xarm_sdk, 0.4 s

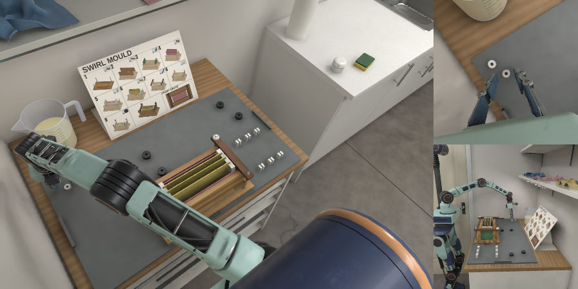R 680 271 53, 17 -5 -98, -25 -97 0, 44. Base. Camera -1 222 1052, 42 -39 -82, -60 -80 8
arm.set_servo_cartesian([680.2, 271.4, 52.6, 179.8, -10.2, -14.2])
arm.set_gripper_position(269)
base.move(0.0, 0.0, 0.0)

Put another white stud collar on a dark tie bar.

arm.set_servo_cartesian([680.5, 271.3, 35.3, 179.9, -10.2, -14.2])
base.move(-0.1, -0.1, 0.0)
